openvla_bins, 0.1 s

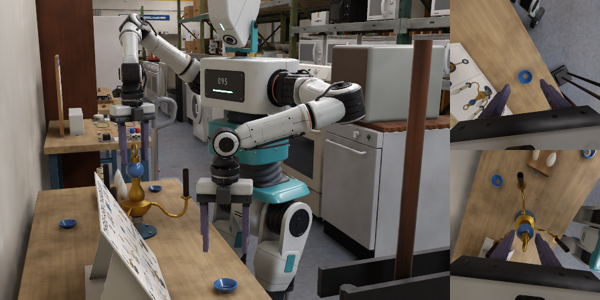R -279 25 1477, 0 98 22, 82 -13 56, 56. L 1 233 1155, 0 98 22, 99 2 -10, 82. Base. Camera 597, 0 -98 -22

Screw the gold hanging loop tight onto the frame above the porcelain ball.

128 128 128 128 121 126 112 128 128 128 128 128 128 163 128 128 128
